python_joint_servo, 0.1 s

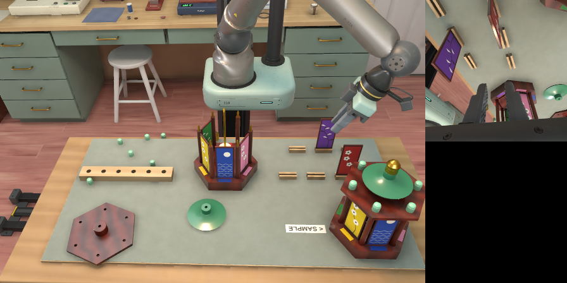R joints -23 34 25 90 -26 83 -21, 443 269 197, -10 -42 -90, 97 -23 0, 23. Torso joints 519. Camera 1188 8 820, -74 -6 -67, -5 100 -4
arm.servo_j([-0.396, 0.587, 0.439, 1.568, -0.455, 1.457, -0.368])
arm.gripper.move(0.023)
torso.move(0.519)

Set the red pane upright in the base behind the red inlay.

arm.servo_j([-0.447, 0.647, 0.456, 1.499, -0.522, 1.461, -0.445])
